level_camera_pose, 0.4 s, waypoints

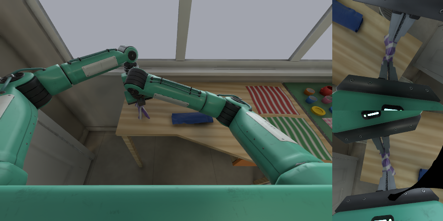R -126 500 433, -11 94 33, 94 -1 35, 3. L -151 512 508, 9 97 -23, -94 0 -35, 4. Base. Head 0 52. Camera 1396, 0 79 61, 100 0 0
R469625358489594533594499535003 L462628377509597477406500465004 B500500500 E500500

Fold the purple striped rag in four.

R472623359482594529584499555001 L462626376513597480416500445001
